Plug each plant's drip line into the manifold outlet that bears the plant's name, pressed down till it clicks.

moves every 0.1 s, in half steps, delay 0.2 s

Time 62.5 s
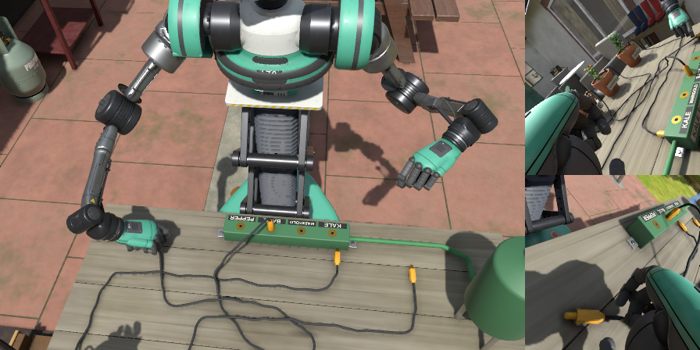C550 R420754398501600501596499528022t517521607i517573608m506543574r490540566l479539560e399700480 L579710409466591475574542552018t517476606i517430608m506457574r490460566l479461560e601719510

R558462502480444501500m500500501r500500501l500500501
R558464499479444499500r500500501
R558464499480448498500t501505499i501494498m500500499r500500498l501501499
R560462498480454498500t500501500i500499500m501500500r500500499l501500500
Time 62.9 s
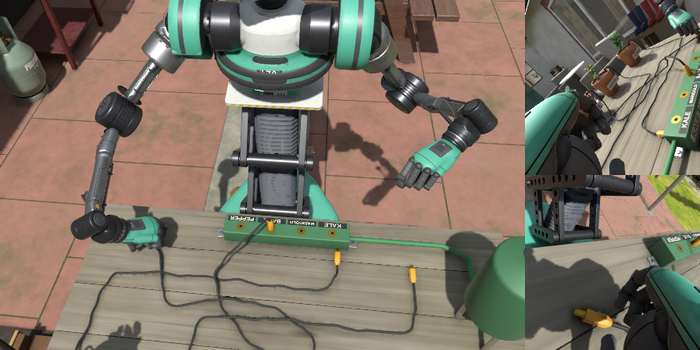C550 R420754401500600501585500552019t516523606i517570607m506543574r490540566l478539560e400698476 L579710409466591475574542552018t517476606i517430608m506457574r490460566l479461560e600719510

R560462495480460498500i500501501r500500501
R562462494479466496500t500498501m500500501r500500501
hold
hold
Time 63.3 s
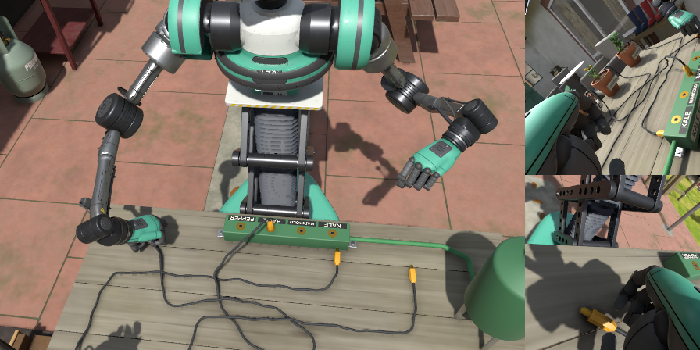C550 R419755402499600501576500565017t517525606i517569608m507543574r490540566l479539560e402697474 L579710409466591475574542552018t517476606i517430608m506457574r490460566l479461560e600719510

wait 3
R561462493
hold
R559462494
hold
hold
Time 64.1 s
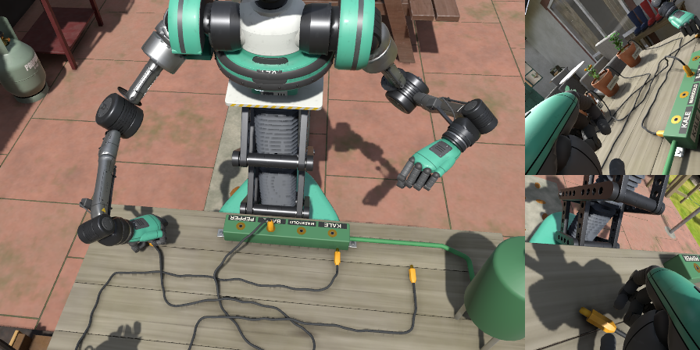C550 R420755402499600501575500566017t517524606i517570608m506543574r490540566l479539560e402697474 L579710409466591475574542552018t517476606i517430608m506457574r490460566l479461560e600719510

R561466490481476495500
R561472490481474495500
R562478488481474495500
R564480487479474493500
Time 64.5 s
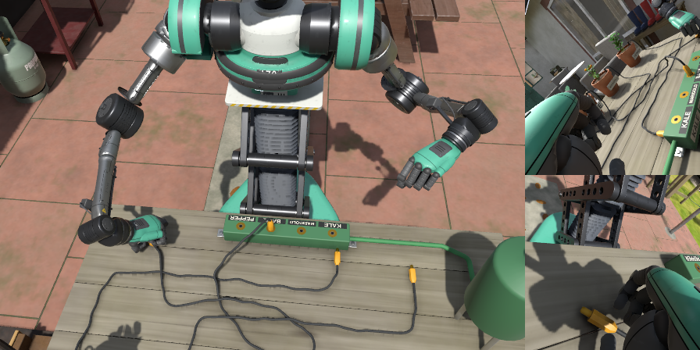C550 R420756402500600501575500567017t517524606i517570608m506543574r490540566l479539560e402697474 L579710409466591475574542552018t517476606i517430608m506457574r490460566l479461560e600719510

R566476486
R566468486478474495500
hold
R568458486
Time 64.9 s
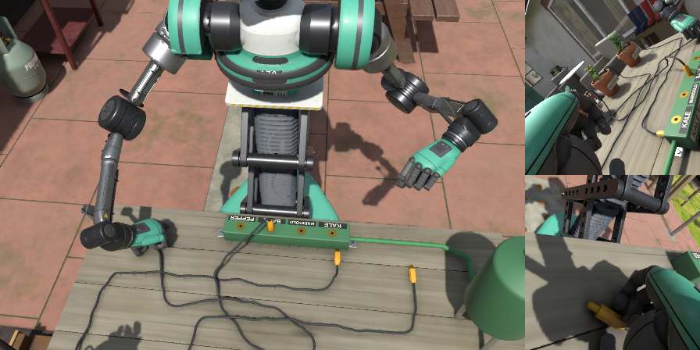C550 R420760402500600502574499567017t517524606i517570608m506543574r490540566l479539560e403698473 L579710409466591475574542552018t517476606i517430608m506457574r490460566l479461560e600719510

hold
hold
Rt500503500i500498500
Rt500505500i500495500
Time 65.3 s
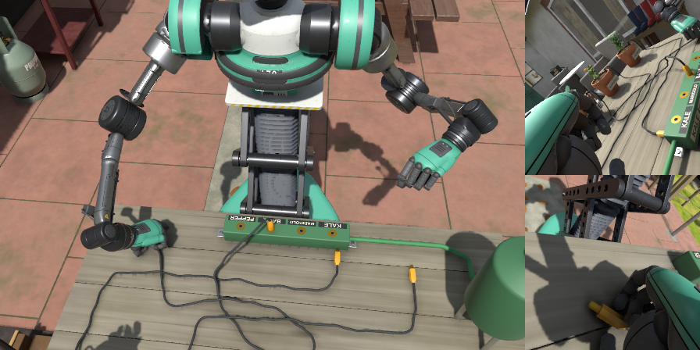C550 R420760402500600502574499567017t517524606i517569607m506543574r490540566l479539560e404698473 L580710410466591475574542552018t517476606i517430608m506457574r490460566l479461560e600719510

hold
Rt501503500i501496501
Ri501496501
Rt500502500i500496500
Rt500502500i500495500
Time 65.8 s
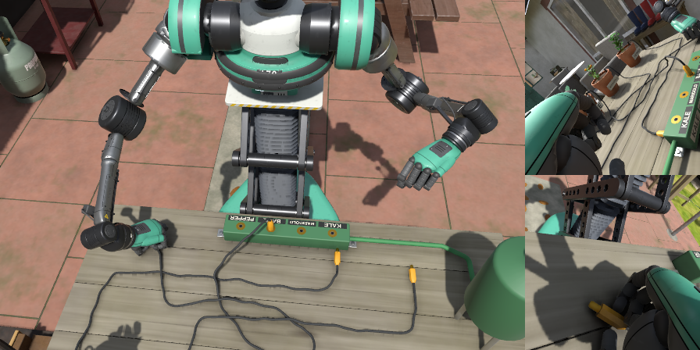C550 R419760402500600502574499567010t517529606i518564607m506543574r490540566l479539560e404698473 L580710410466591475574542552018t517476606i517430608m506457574r490460566l479461560e600719510

Rt500503500i500495500
Rt500503500
Rt500499500i500500501
Rt501505497i501495497m500500498r500500498l500500499
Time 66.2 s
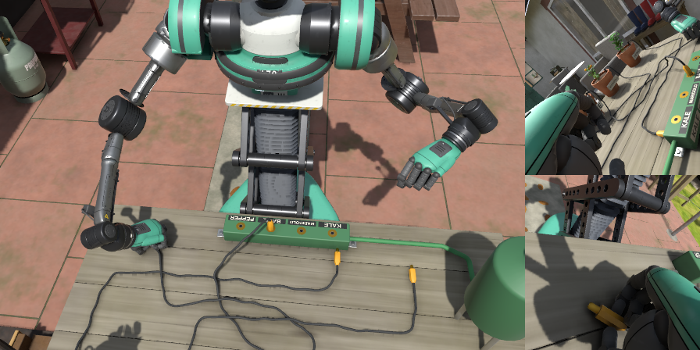C550 R419760402500600502574499567005t517531607i518560608m506543574r490540566l479539560e404698473 L580710410466591475574542552018t517476606i517430608m506457574r490460566l479461560e600719510

Rt501512494i502489494m500500497r500500497l500500497
Rt502516492i503486491m500500497r500500497
Rm500500497r500500497l501500497
Rt502515493i503486493m500500497r500500497
